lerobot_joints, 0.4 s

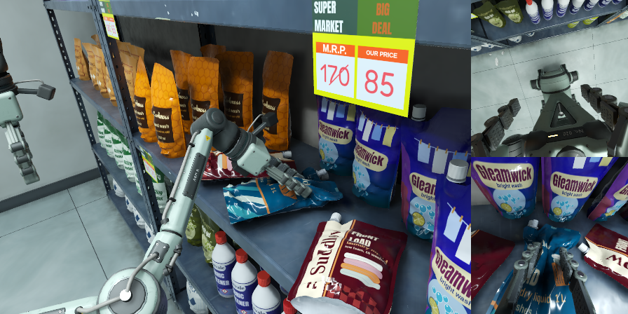R joints 87 24 -60 68 35 -91 -125, 814 -232 951, 66 -29 -69, -42 -91 -1, 40. L joints 148 24 -96 101 -35 98 -102, 334 14 1076, 0 0 -100, 0 -100 0, 116. Torso joints 223. Camera 370 -748 1379, 44 77 -46, 83 -54 -11
{"right_j1.pos": 87.3, "right_j2.pos": 24.3, "right_j3.pos": -59.6, "right_j4.pos": 68.4, "right_j5.pos": 35.2, "right_j6.pos": -91.1, "right_j7.pos": -124.8, "right_grip.pos": 35, "left_j1.pos": 147.9, "left_j2.pos": 24.1, "left_j3.pos": -95.7, "left_j4.pos": 100.9, "left_j5.pos": -34.6, "left_j6.pos": 97.9, "left_j7.pos": -101.7, "left_grip.pos": 100, "t1.pos": 222.8}

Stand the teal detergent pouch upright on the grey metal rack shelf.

{"right_j1.pos": 87.6, "right_j2.pos": 26.3, "right_j3.pos": -59.0, "right_j4.pos": 72.9, "right_j5.pos": 34.0, "right_j6.pos": -90.0, "right_j7.pos": -124.4, "right_grip.pos": 30, "left_j1.pos": 147.9, "left_j2.pos": 24.2, "left_j3.pos": -95.6, "left_j4.pos": 101.1, "left_j5.pos": -34.6, "left_j6.pos": 97.8, "left_j7.pos": -101.6, "left_grip.pos": 100, "t1.pos": 223.2}
